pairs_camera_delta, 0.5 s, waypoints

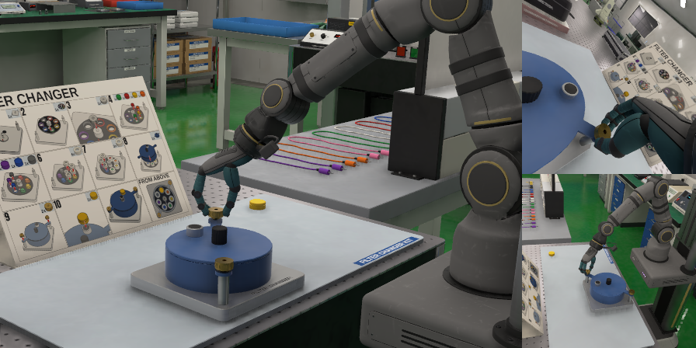R -74 59 1454, -4 97 26, -98 -8 17, 19, tips 13 24 104, 20 56 105, 6 55 105. Base. Camera 537, 4 -97 -26

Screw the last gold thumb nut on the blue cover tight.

position x=-1 y=+0 z=-1 rotation rx=-2.1 ry=+40.6 rz=+10.7 grip=-14 thumb thumb_x=+2 thumb_y=+16 thumb_z=-5 index index_x=+0 index_y=-6 index_z=-2 middle middle_x=-1 middle_y=-8 middle_z=-3 | base forward=-1 left=+0 turn_left=+0.0
